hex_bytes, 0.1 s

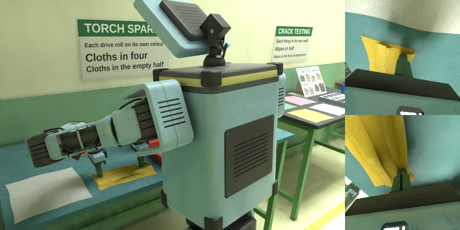R -125 650 1161, 10 99 8, -54 -1 84, 3. L -296 650 1055, 10 99 7, -53 -1 85, 0. Base. Camera 665, 1 32 95, 100 -4 0

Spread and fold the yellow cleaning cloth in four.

800800800800800800FFF7E57FC7A9800800800FFF800800800
